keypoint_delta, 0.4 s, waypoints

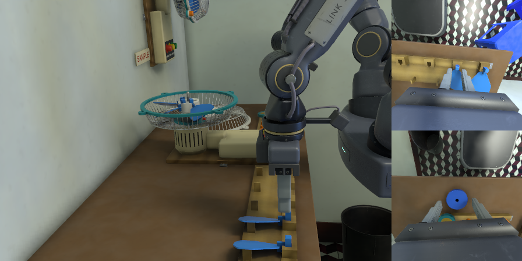R 267 370 1255, 0 100 0, -11 0 -99, 73. L 129 344 616, 0 100 0, -21 0 -98, 23. Base. Camera 407, -2 31 95, 100 8 0

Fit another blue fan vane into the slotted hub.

R500500500500500500500500500 L501515499499500500499500500 B500500500
